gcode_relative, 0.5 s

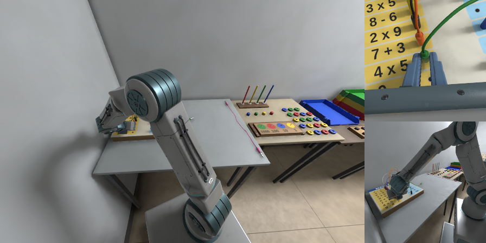R 591 190 72, 60 -32 -73, -48 -88 -2, 13. Base. Head -23 43. Camera -2 117 588, 67 -29 -68, -39 -92 0

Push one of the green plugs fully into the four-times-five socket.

G91 G1 X-0.2 Y-0.1 Z-10.1 A0.0 B0.0 C0.0 S0.2
